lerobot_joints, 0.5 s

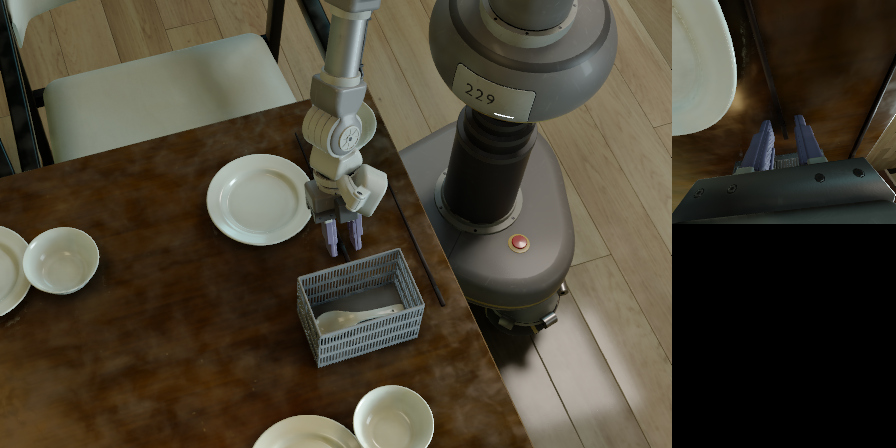R joints 38 54 24 105 -2 17 -67, 536 -106 16, 24 24 -94, -71 71 0, 30. Torso joints 107. Camera 1386 217 1563, -48 -19 -85, -43 90 4
{"j1.pos": 38.1, "j2.pos": 53.6, "j3.pos": 24.2, "j4.pos": 104.8, "j5.pos": -2.2, "j6.pos": 17.0, "j7.pos": -67.1, "grip.pos": 32, "t1.pos": 106.8}

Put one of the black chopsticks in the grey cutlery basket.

{"j1.pos": 38.0, "j2.pos": 53.8, "j3.pos": 24.2, "j4.pos": 104.6, "j5.pos": -2.3, "j6.pos": 16.9, "j7.pos": -67.1, "grip.pos": 4, "t1.pos": 106.8}
